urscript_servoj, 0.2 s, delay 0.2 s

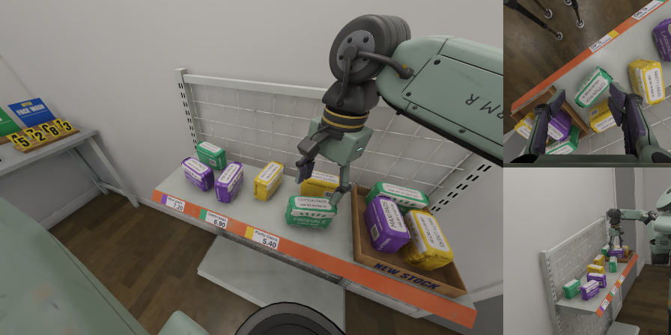R joints 66 119 -53 120 -46 103 -84, 524 43 188, 0 -1 -100, 45 89 -1, 73. Torso joints 619. Base. Camera 229 42 458, 66 38 -65, 50 -87 0
servoj([1.1539, 2.0707, -0.9208, 2.0874, -0.8002, 1.8043, -1.4745])
rq_move(101)
set_torso([0.619])
set_base([0.000, 0.000, 0.0000])

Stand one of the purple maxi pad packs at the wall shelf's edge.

servoj([0.7226, 2.0516, -1.0275, 2.0375, -0.8880, 1.7660, -0.7474])
